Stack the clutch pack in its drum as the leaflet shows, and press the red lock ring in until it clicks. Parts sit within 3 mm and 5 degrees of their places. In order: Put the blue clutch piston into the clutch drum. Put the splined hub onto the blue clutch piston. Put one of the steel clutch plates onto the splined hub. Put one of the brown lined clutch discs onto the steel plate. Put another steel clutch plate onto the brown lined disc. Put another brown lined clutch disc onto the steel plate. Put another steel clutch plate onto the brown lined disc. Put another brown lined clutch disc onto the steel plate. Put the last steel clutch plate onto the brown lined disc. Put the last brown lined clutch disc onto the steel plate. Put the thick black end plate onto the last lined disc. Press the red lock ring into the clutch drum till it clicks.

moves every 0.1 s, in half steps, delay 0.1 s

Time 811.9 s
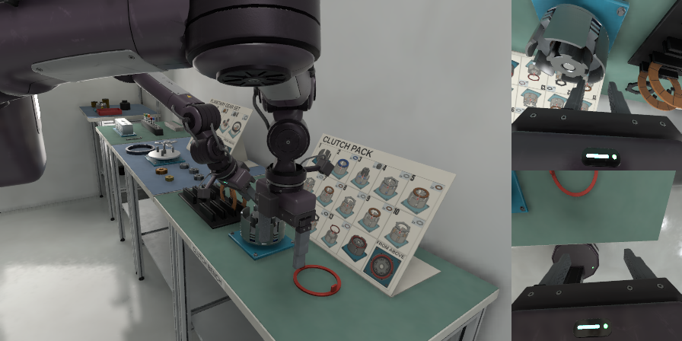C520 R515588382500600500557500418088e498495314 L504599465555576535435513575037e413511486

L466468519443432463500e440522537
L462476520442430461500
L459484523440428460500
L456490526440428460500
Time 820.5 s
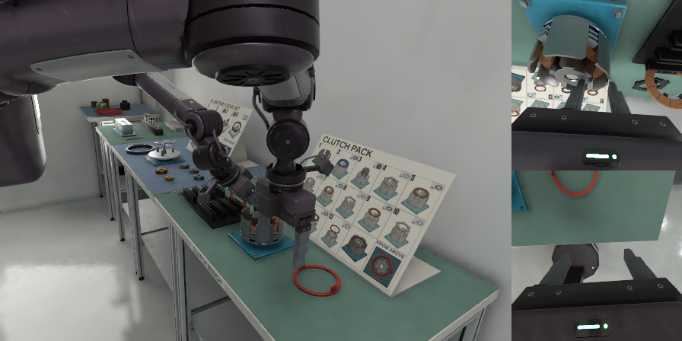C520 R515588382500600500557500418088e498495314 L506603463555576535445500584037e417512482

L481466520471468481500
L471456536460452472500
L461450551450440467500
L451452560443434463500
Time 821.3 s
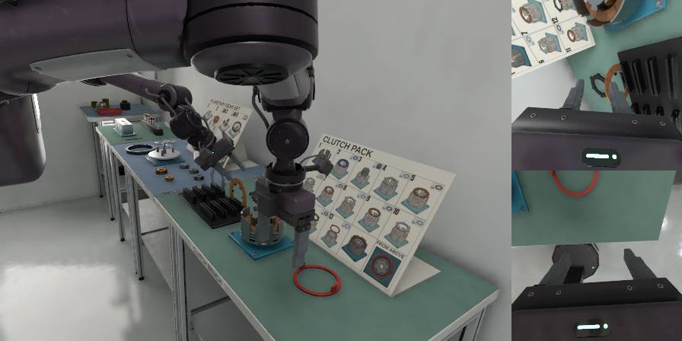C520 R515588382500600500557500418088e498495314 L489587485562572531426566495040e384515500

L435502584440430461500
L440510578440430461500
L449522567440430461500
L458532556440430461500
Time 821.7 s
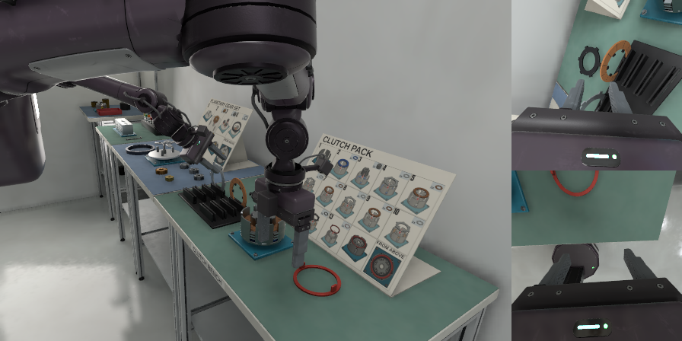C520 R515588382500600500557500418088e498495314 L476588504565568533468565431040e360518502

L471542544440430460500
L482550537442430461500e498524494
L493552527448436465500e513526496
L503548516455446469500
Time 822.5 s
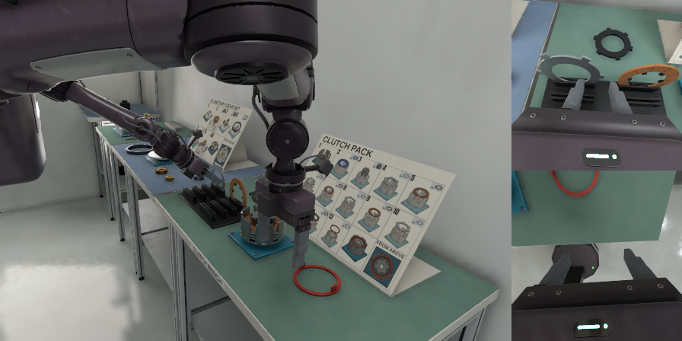C520 R515588382500600500557500418088e498495314 L472606516564564541554500416040e356527499

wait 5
L499498498
hold
hold
L502500499
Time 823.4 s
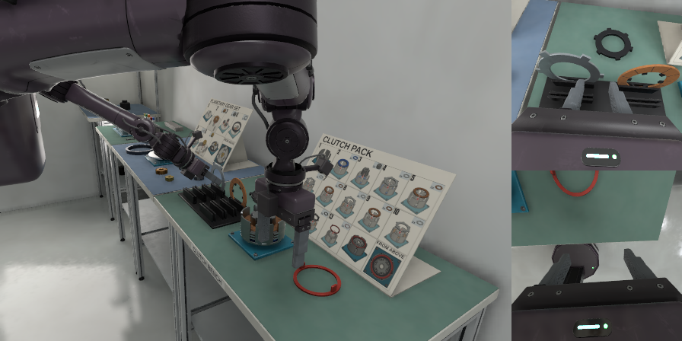C520 R515588382500600500557500418088e498495314 L472606516565564541554500416040e356528499

L507504502
L512512507
L516516510
L516516510
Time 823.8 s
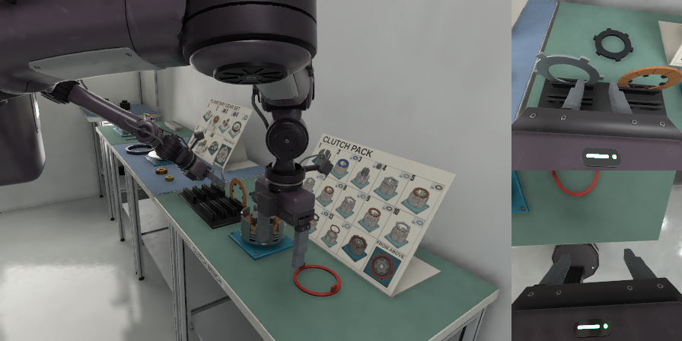C520 R515588382500600500557500418088e498495314 L474607517565564541554500416040e358529499

L513514509
L510510505
L505506503
hold
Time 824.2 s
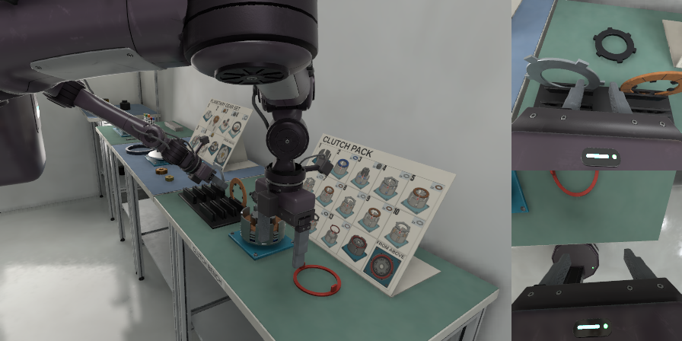C520 R515588382500600500557500418088e498495314 L477611519565564541554500416040e362531498

L499498498
hold
hold
L499498498500500500460
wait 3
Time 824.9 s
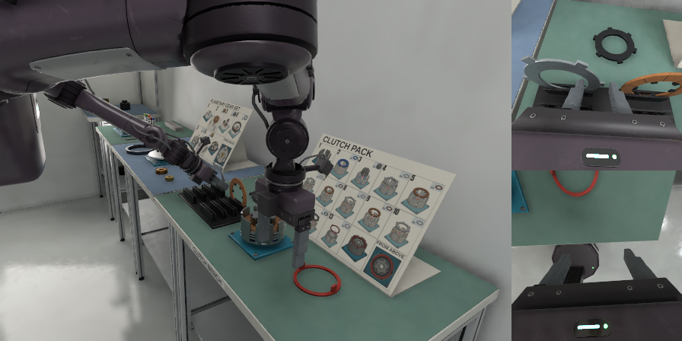C520 R515588382500600500557500418088e498495314 L478611520565564541554500416040e363532498

hold
hold
L498494499
L498484499
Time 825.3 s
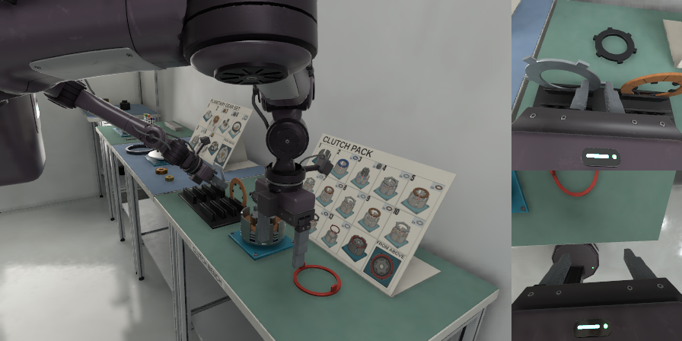C520 R515588382500600500557500418088e498495314 L478611520565564541554500416025e363532498

L498466499502504501500
L494446495506508505500
L491430492516518510500e484464511
L484418482530534518500e480458510
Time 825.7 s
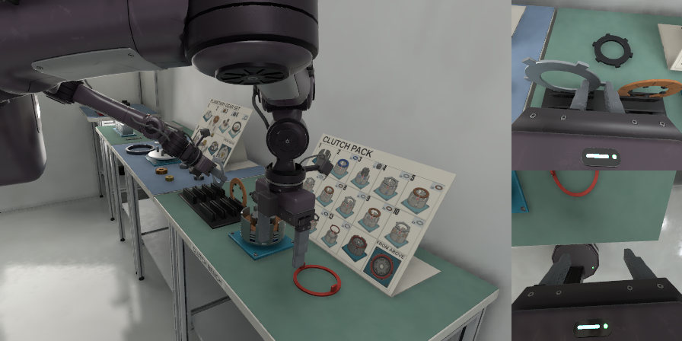C520 R515588382500600500557500418088e498495314 L477603519565565540550504414025e360529499

L485422477543548527500e481460508
L493438471552562535500e495468506
L506456465558570539500e511472507
L517470459561570538500
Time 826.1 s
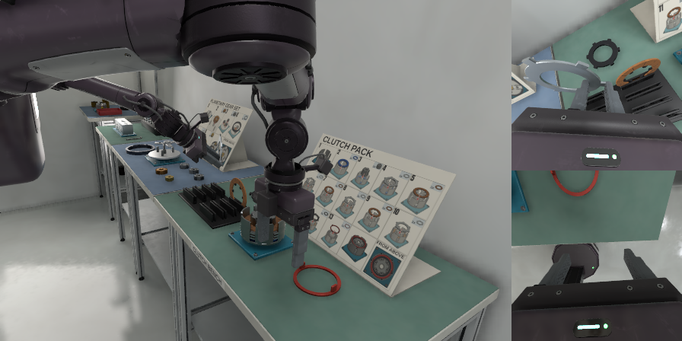C520 R514588382500600500557500418088e498495314 L475588514566566536507542410025e355519501

L529480450561570538500
L534490440562570540500
L541494429562572540500
L545498420561572538500
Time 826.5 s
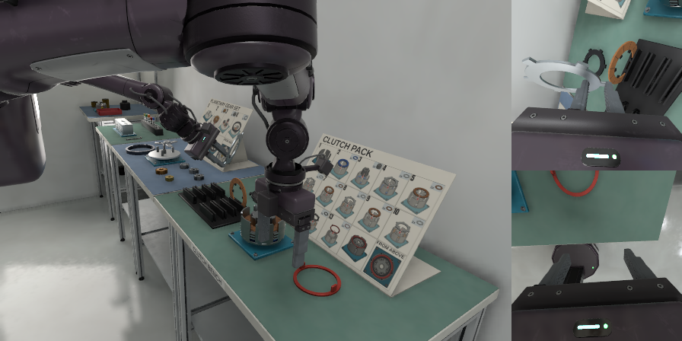C520 R515588382500600500557500418088e498495314 L482585502565569532448570451025e363516502

L548500417561570538500e600486491
L550504416561570538500e611478481
L551508418560570539500e613480473
L545518422560568539500e612482462
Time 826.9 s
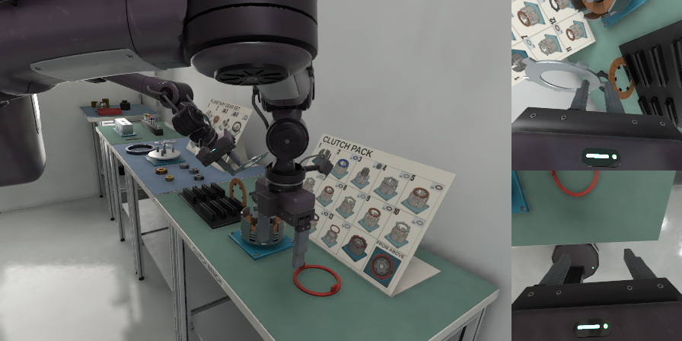C520 R515588382500600500557500418088e498495314 L493586484560573531420556522025e384513500

L541528427556566535500e603486455
L537536435551562533500e595488447
L528538448542550527500
L520534463530536518500
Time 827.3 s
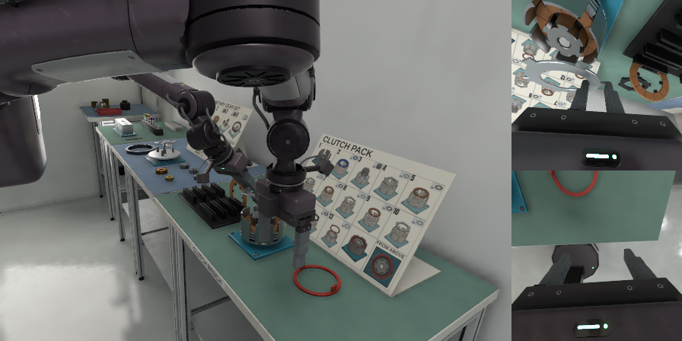C520 R515588382500600500557500418088e498495314 L503594468556576534435514575025e407509490

L508528479518522511500
L502516491507510504500
L498506499
hold
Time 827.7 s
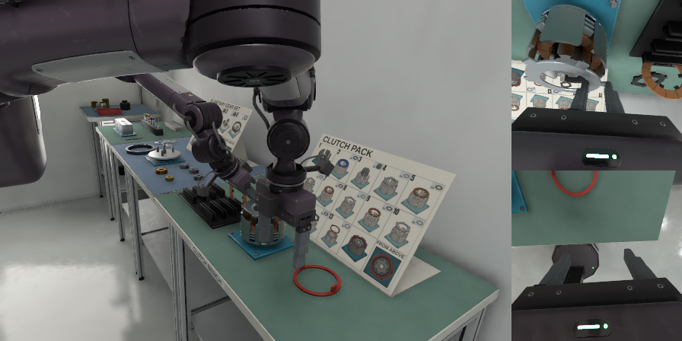C520 R515588382500600500557500418088e498495314 L505599464555575536446499584025e415510484

hold
hold
hold
hold
hold
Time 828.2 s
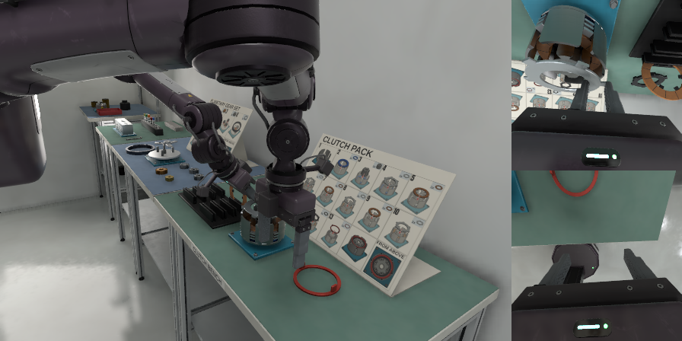C520 R515588382500600500557500418088e498495314 L505599464555575536446500584025e415510484

L494498502
hold
hold
hold
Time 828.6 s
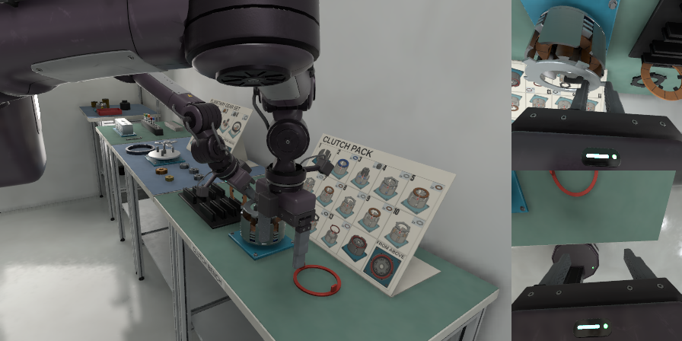C520 R515588382500600500557500418088e498495314 L505599465555575535446500584025e415510484

L498500499
L498506499498500501500
L496512499499500502500
L496514499501500502500
L496510501
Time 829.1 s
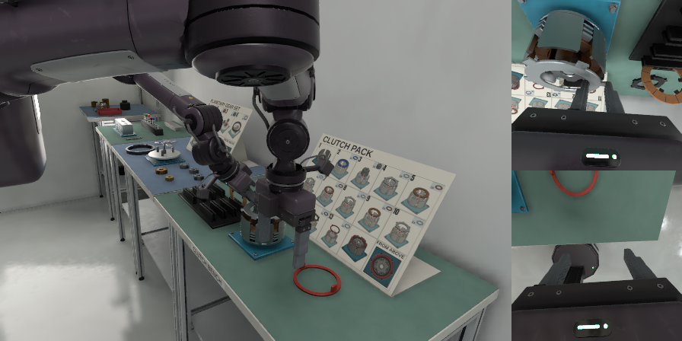C520 R515588382500600500557500418088e498495314 L505602464554576535446499584025e415511484

L496506501
hold
hold
hold
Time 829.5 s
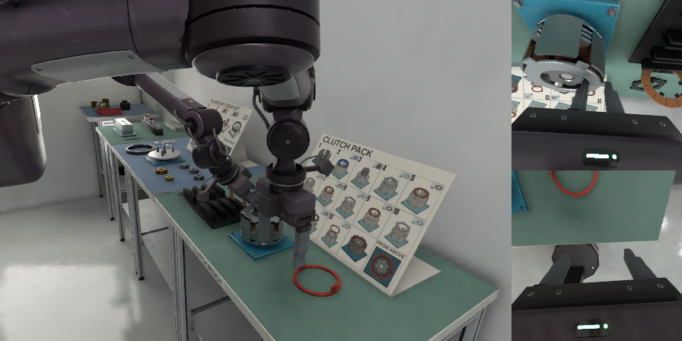C520 R515588382500600500557500418088e498495314 L505603465554576536446499584025e415512483

L498498499500500500512
hold
hold
hold
hold
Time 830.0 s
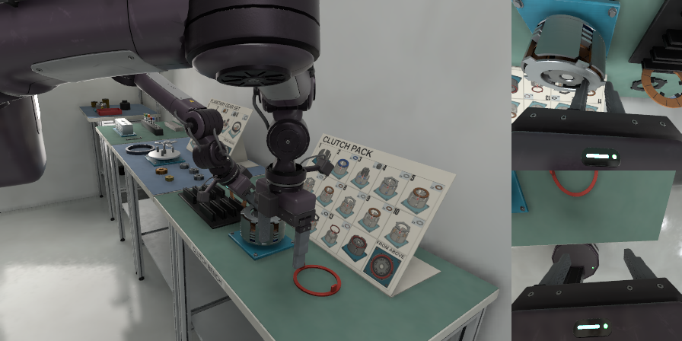C520 R515588382500600500557500418088e498495314 L505603464554576536446498584033e416512483

hold
hold
hold
L496490501493492496500
L493478504484482490503
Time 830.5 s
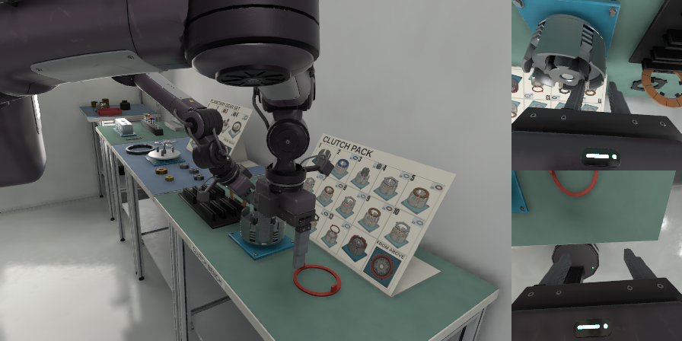C520 R515588382500600500557500418088e498495314 L505603464554576535446500584037e416512483

L488468510473468481500
L485464513461452474500
L479464521450440467500
L476468524443432463500
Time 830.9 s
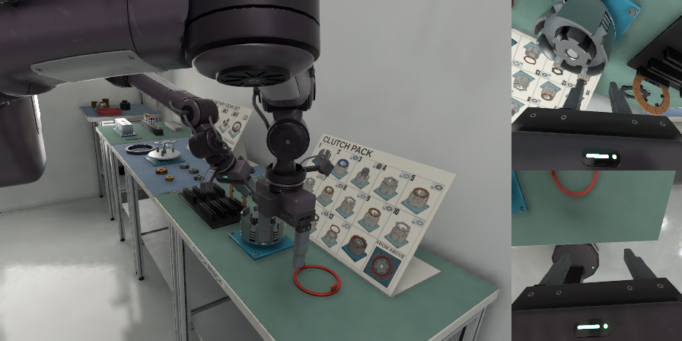C520 R515588382500600500557500418088e498495314 L503596466556576533426529561040e409514488

L473476529440428460500e436526532
L470484532440428460500
L468490533440428460500
L466494533440428460500
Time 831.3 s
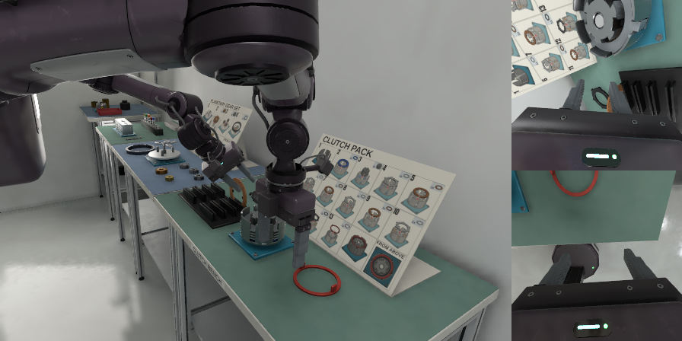C520 R515588382500600500557500418088e498495314 L497591473561573530425566494040e394520496

L469498534440430461500
L472504531440430461500
L474512526440428460500e454530499
L480518523440428460500
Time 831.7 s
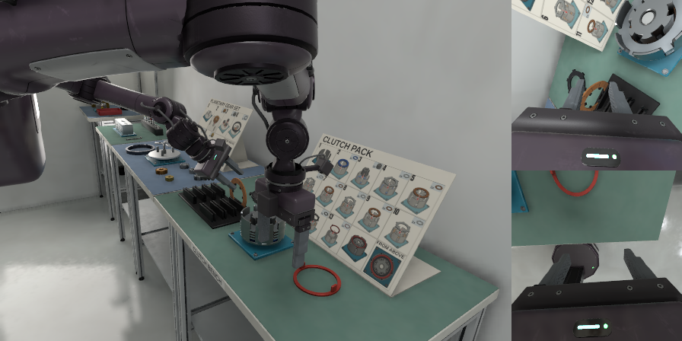C520 R515588382500600500557500418088e498495314 L491592481565568533468564430040e379528498

L487526520442430461500
L495538518442430461500
L501544516448436465500
L505546511455448469500e506538479
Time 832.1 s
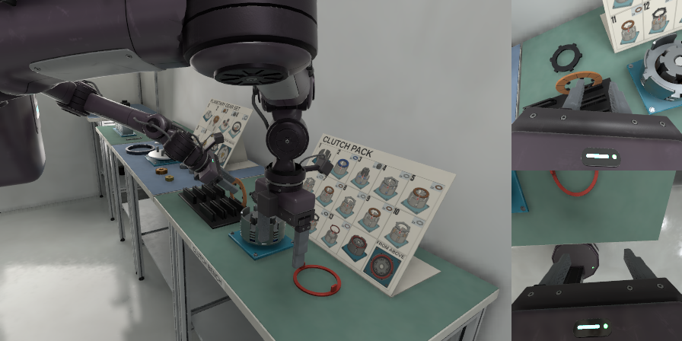C520 R515588382500600500557500418088e498495314 L489599485565565538529525408040e372537496

L506536507470462478500
L503522503481478487500
L500510500492490494500
hold
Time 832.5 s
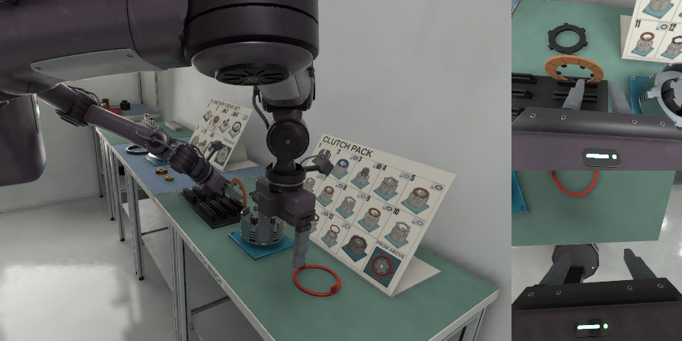C520 R515588382500600500557500418088e498495314 L490606487564564541554500416040e372543492

hold
hold
L502502501
L506506505
L511510507
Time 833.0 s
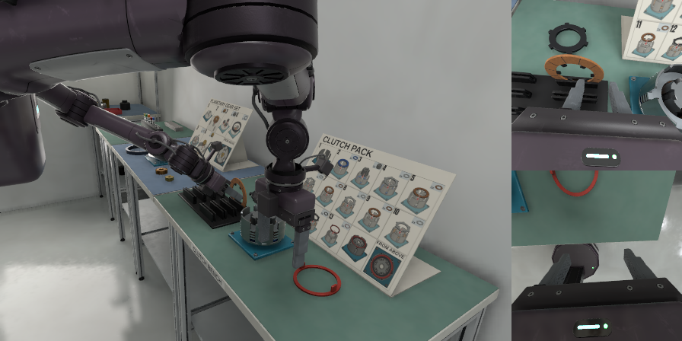C520 R515588382500600500557500418088e498495314 L491607487564564542554500416040e373544492

L516516510
L516518510
L515514508
L511510507
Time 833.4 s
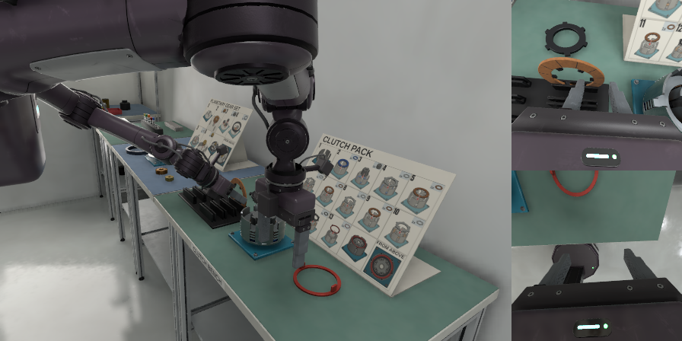C520 R515588382500600500557500418088e498495314 L494610489564564542554501416040e376545490

L506506505
hold
hold
hold
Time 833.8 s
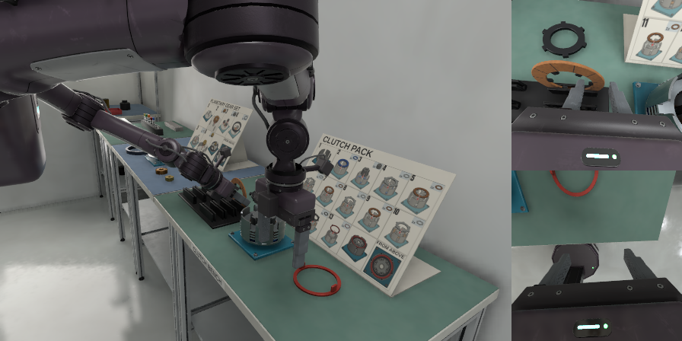C520 R515588382500600500557500418088e498495314 L496612491564564542554501416040e378546490

L498498501500500500460
hold
hold
hold
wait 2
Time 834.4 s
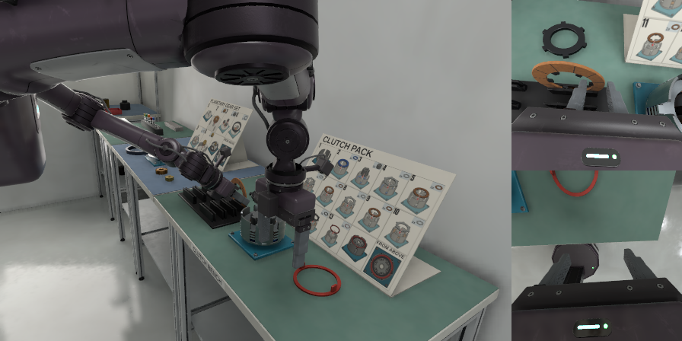C520 R515588382500600500557500418088e498495314 L496612491564564541554501416026e378546490

hold
hold
L498494499
L498486499
L496468499501502502500
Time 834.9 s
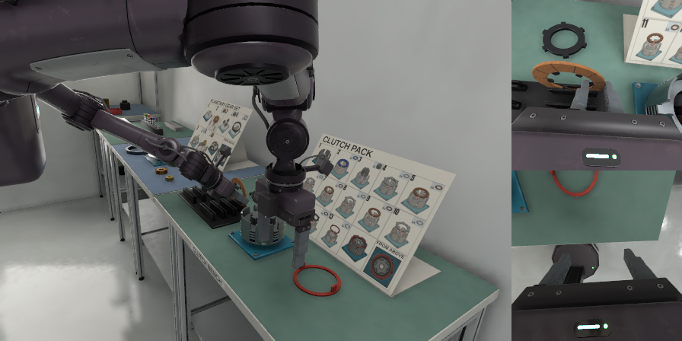C520 R515588382500600500557500418088e498495314 L496612491564564541554500416024e378546490

L493448498505506503500e496480514
L489432493515518508500
L483422486526532517500
L482424482539546526500
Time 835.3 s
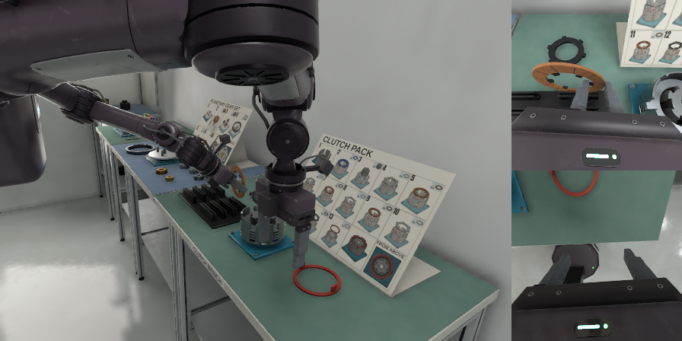C520 R515588382500600500557500418088e498495314 L495600489565564540544510411024e376542493

L488436481551560533500
L496454478560568539500
L504470478560570540500e533458511
L510482476560570539500e540458507
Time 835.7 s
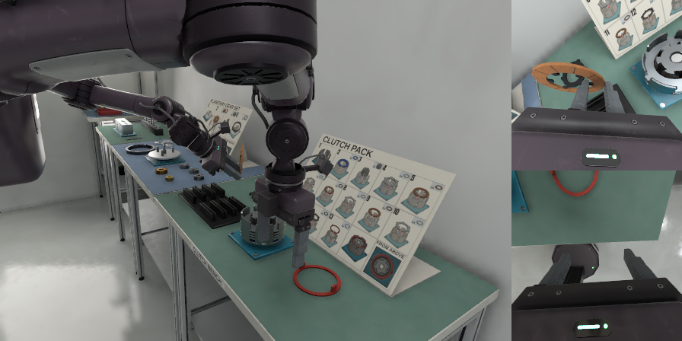C520 R515588382500600500557500418088e498495314 L493587485566566535493552415024e375533497

L513488473560570539500e545462503
L515494466560570539500
L518498463561570538500
L520502461561570538500
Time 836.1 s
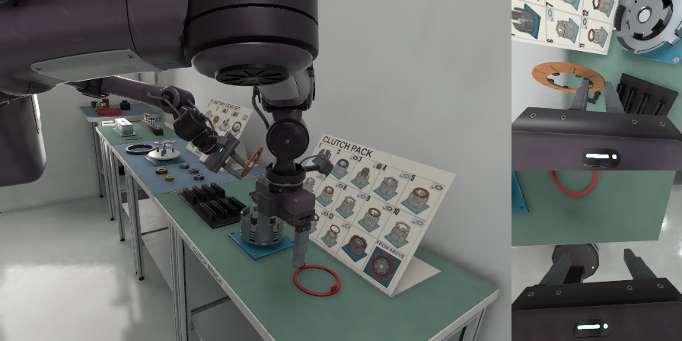C520 R515588382500600500557500418088e498495314 L496586479564570531439571465024e384524498

L522504460560570539500
L520508461560570540500e572464476
L518516463560570540500e573462472
L519526465559568537500e567472467
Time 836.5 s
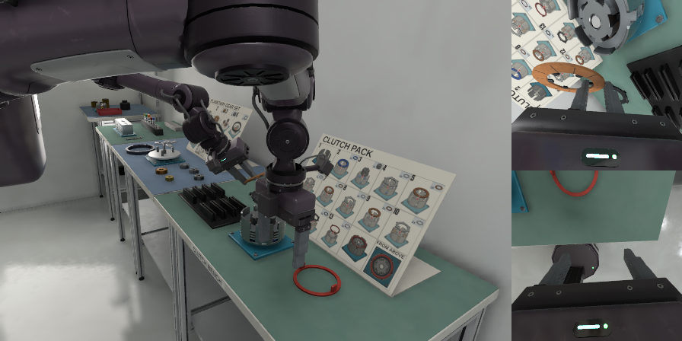C520 R515588382500600500557500418088e498495314 L501588470559574532420548536024e399517494

L516536468554564534500e562480463
L511538474546554528500
L507534483534540521500
L503526491519524513500
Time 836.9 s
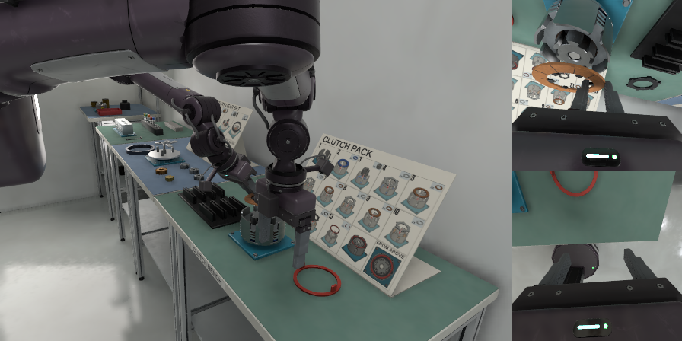C520 R515588382500600500557500418088e498495314 L505596464556575535440507580024e412512486

L499514496507510504500
L495506497
L496500499
hold
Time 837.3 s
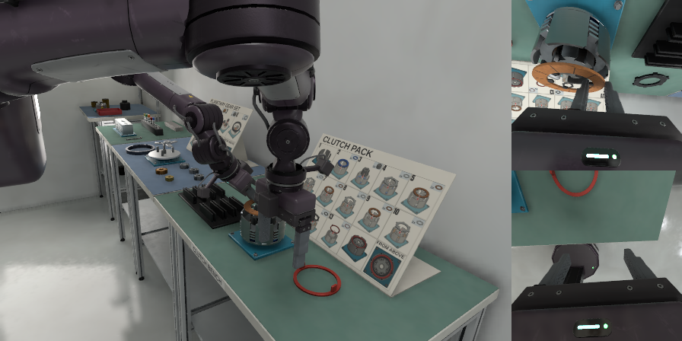C520 R515588382500600500557500418088e498495314 L506599463555575535447500584024e415512484

hold
L498502501
L498506501
L496510499
L496514499
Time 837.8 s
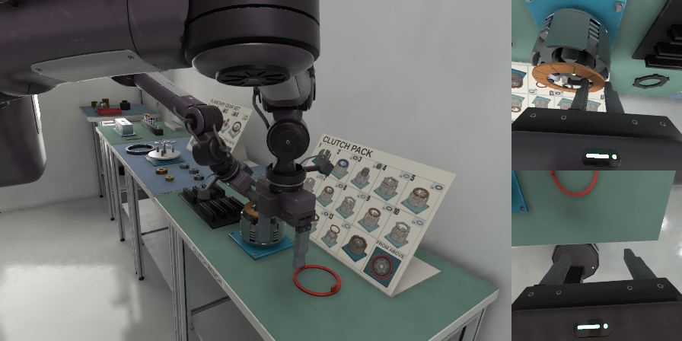C520 R515588382500600500557500418088e498495314 L506601463555575535446500584024e415513483

L496512501501500498500
L496506501
hold
L498498499
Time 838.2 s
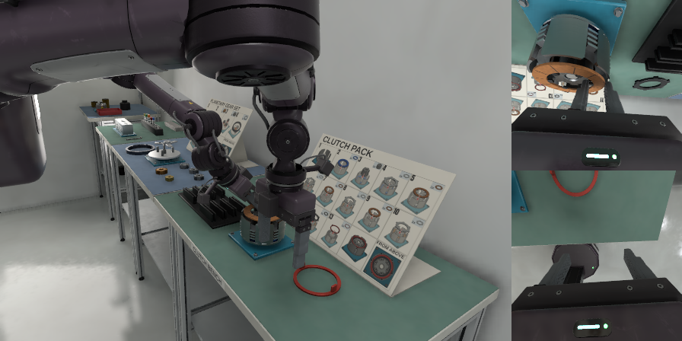C520 R515588382500600500557500418088e498495314 L506603463556575536446500584024e415514483

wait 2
L498498501500500500513
hold
L496498499
L496498499
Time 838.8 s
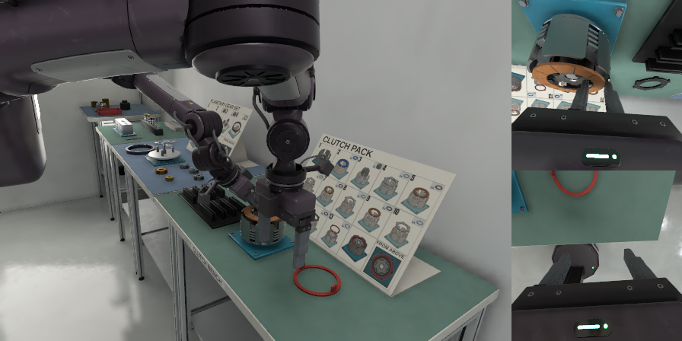C520 R515588382500600500557500418088e498495314 L506603463556575536446499584027e415514483

hold
hold
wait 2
L496490501500500500503
L496482501498500501500
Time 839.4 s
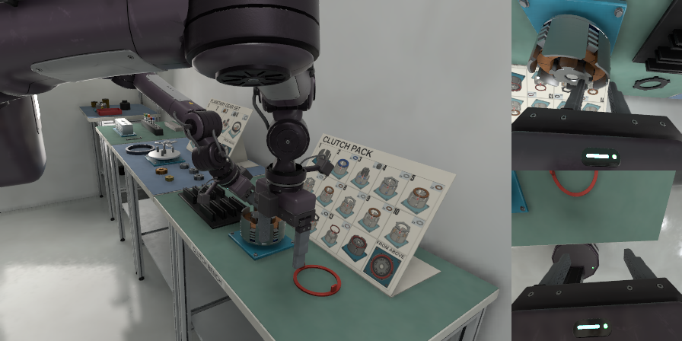C520 R515588382500600500557500418088e498495314 L506603463556575536446499584037e415514483

L490472509496498501500
L482464522493492504500
L470462540484486509500
L457468559475478514500
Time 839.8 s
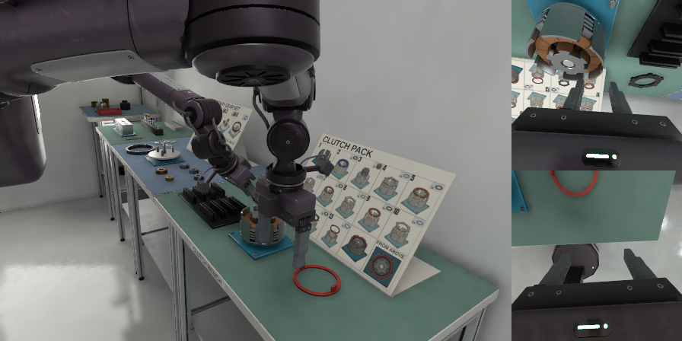C520 R515588382500600500557500418088e498495314 L504596466553578534443502582040e413511485

L444480577469472515500e452484535
L435486590464466519500e451486531
L431488596465462523500e459490525
L430490594466462525500
